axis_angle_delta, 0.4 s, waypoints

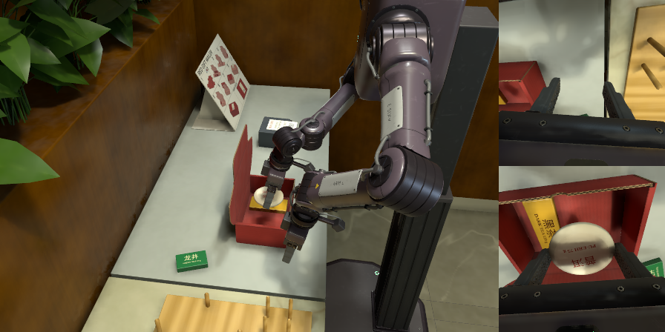R 347 59 127, 23 -2 -97, 3 100 -1, 89. L 260 282 138, 21 -8 -98, 18 98 -4, 60. Base. Camera 217 1099 1027, 15 -78 -60, -99 -17 -2

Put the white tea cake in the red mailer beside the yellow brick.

right position: 0.0 -1.0 0.1; rotation: 0.55 0.47 0.69 0.8; gripper: 7.9
left position: 0.0 -0.9 0.3; rotation: 0.97 -0.07 0.22 0.5
base: -0.2 1.1 1.4
